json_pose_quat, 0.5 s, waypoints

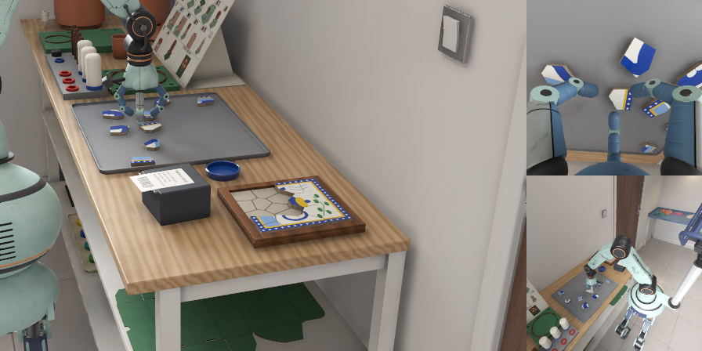R 135 -410 48, 5 -2 -100, 96 -26 6, 48, tips 0 -32 133, 28 16 133, -28 16 132. Base. Camera -1803 6 813, 85 -33 -42, -34 -94 4
{"arm": {"position": [0.135, -0.410, 0.048], "rotation": [0.025, 0.794, 0.607, 0.014], "gripper": 0.048, "thumb": [0.000, -0.032, 0.133], "index": [0.028, 0.016, 0.133], "middle": [-0.028, 0.016, 0.132]}, "base": [0.000, 0.000, 0.000]}

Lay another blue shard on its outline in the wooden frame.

{"arm": {"position": [0.259, -0.364, 0.033], "rotation": [0.048, 0.846, 0.529, 0.033], "thumb": [0.000, -0.031, 0.133], "index": [0.028, 0.016, 0.132], "middle": [-0.027, 0.015, 0.132]}}
